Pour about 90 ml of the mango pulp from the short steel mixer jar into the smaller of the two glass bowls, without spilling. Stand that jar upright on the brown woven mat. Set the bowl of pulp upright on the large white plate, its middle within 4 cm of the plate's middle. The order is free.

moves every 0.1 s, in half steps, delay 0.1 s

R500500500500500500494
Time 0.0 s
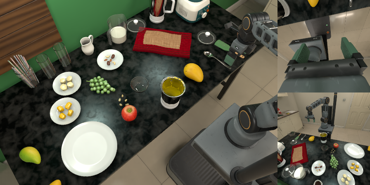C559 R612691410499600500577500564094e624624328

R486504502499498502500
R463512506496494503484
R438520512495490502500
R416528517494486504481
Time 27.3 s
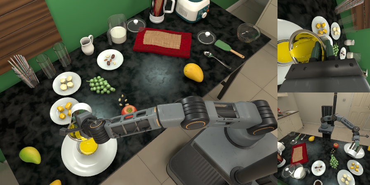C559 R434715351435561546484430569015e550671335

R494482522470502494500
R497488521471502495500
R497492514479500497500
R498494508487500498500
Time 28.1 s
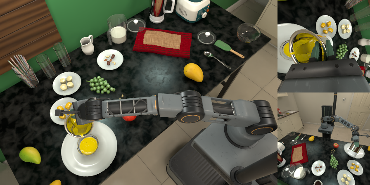C559 R433713355439574530481450584015e548675341

hold
hold
hold
hold
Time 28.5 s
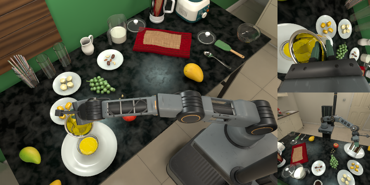C559 R433713355439573530481450584015e548675341

hold
hold
R509498513494500499500
R515500528484500497500
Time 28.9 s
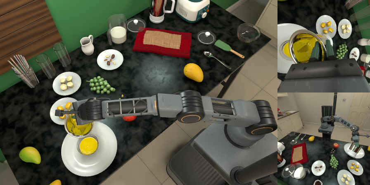C559 R434713356439574528480452585015e549673341

R525500544476500495500
R533502552470502494500
R542498565467506495500
R551496577469512496500
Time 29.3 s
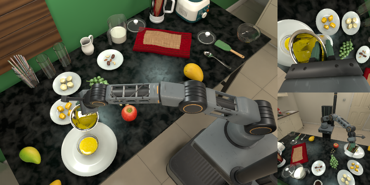C559 R440714367443581511480473594015e552667350

R560494583474520498500
R565490585479526503500
R568488585485530504500
R568486583491534505500
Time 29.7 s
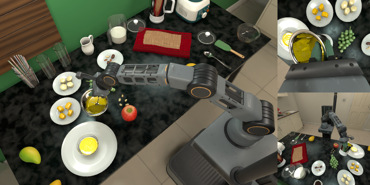C559 R453713385443582508498489599015e561655358

R566486579493536505500
R566484579493538505500
R566486579495538506500
R564486578495536506500
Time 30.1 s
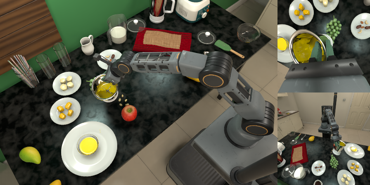C559 R466710401443580518523494597015e568648361

R564486578493536505500
R566488579493536505500
R567492577495536506500
R568492580495538506500
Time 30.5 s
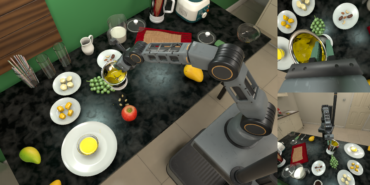C559 R481708420447579532551500586015e577642366

R568494580494538508500
R568498580494536508500
R569500581495536506500
R569500581495536506500
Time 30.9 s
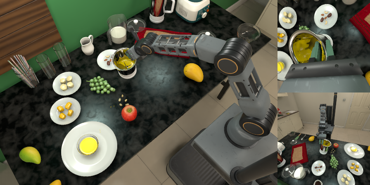C559 R496708438454578542573506568015e583640370

R568502578494536508500
R568506578494538508500
R568508578495538506500
R567510577495536506500
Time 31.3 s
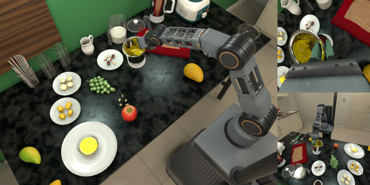C559 R511710456463578551589513545015e586641376

R567512577495536506500
R567514577494536508500
R568516576496536509500
R568516576496536507500
